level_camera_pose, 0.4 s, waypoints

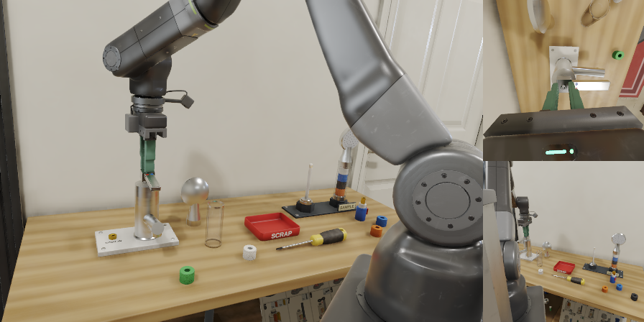R -192 231 746, 0 100 0, 53 0 -85, 18. Base. Camera 415, 2 26 96, 100 -8 0
R452558437500600500553500415018 B500500500

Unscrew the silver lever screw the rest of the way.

R452558436500600500483500401007
